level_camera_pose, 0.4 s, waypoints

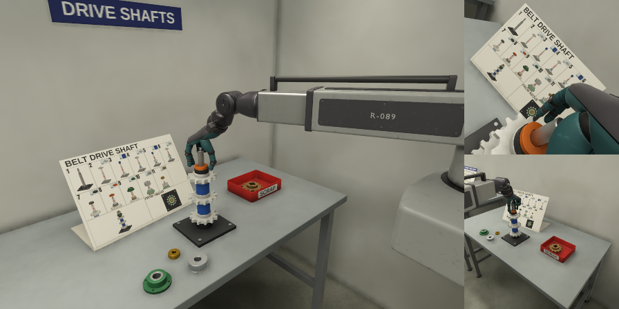R -107 322 835, 1 100 1, -87 0 50, 62, tips 15 7 122, 24 84 123, 7 83 122, -8 29 73, -18 31 64. Base. Camera 560, 0 33 94, 100 1 0
R473580459501600501413500550062t500500500i500500500m500500500r500500500l500500500 B500500500

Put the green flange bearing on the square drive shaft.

R473580459501600501413500550058t500504500m500501500r500501504l500502506
